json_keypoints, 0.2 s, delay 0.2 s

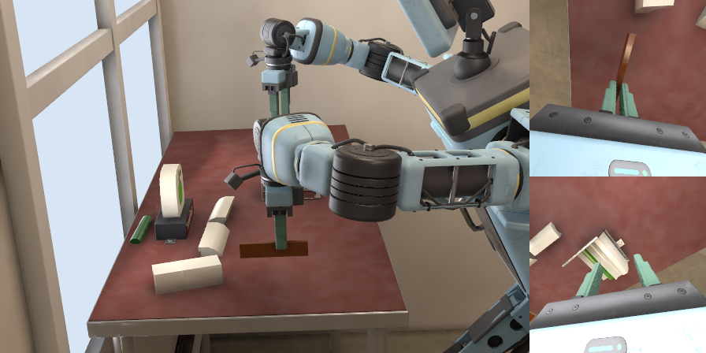R 478 -443 1066, 1 1 -100, -41 -91 -1, 56. L 485 113 970, 0 0 -100, 0 -100 0, 8. Base. Camera 475 1354 1556, 3 -94 -34, -100 -1 -5
{"right": {"points": [476.9, -443.8, 1186.3, 493.4, -408.0, 1066.7, 462.4, -477.5, 1065.9]}, "left": {"points": [485.5, 113.5, 1090.2, 485.3, 99.1, 970.2, 485.3, 127.0, 970.1]}, "base": [0.0, 0.0, 0.000]}

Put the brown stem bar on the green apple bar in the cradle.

{"right": {"points": [477.3, -445.0, 1185.5, 493.7, -409.0, 1066.0, 462.7, -478.6, 1065.1]}, "left": {"points": [485.8, 112.3, 1090.3, 485.6, 102.0, 970.3, 485.6, 122.0, 970.3]}, "base": [14.9, -62.5, 0.002]}
